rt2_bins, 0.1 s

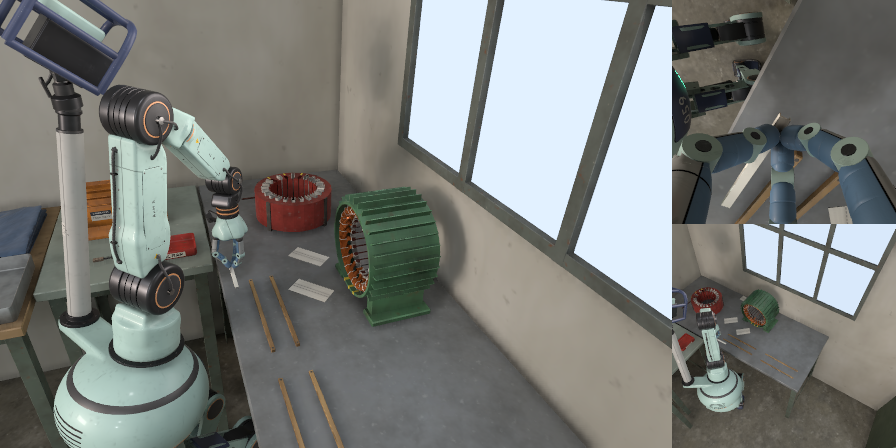R 246 44 53, -4 -6 -100, 84 -55 0, 0, tips 0 -13 145, 7 2 146, -4 1 147. Base. Camera -467 -828 810, 70 51 -50, 60 -80 2

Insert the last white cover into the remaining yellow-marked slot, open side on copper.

0 129 127 128 128 128 130 255 128 128 128 128 128 128 128 128 128 128 128 128
